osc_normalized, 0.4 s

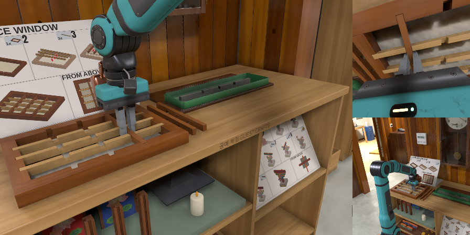R 495 293 25, 0 0 -100, -35 94 0, 11. Camera -112 325 307, 89 -23 -39, -26 -96 -4

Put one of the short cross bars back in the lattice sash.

[0.000, 0.001, -0.005, -0.002, 0.003, 0.000, 0.50]
